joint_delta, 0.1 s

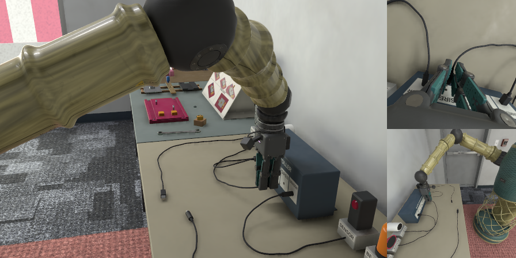R joints 117 16 41 78 -51 -61 55, 885 -86 69, 0 0 -100, 27 96 0, 11. Torso joints 611. Base. Camera 331 -754 557, 42 83 -37, 89 -45 -1

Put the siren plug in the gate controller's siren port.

R499499500497500499496489 B500500500
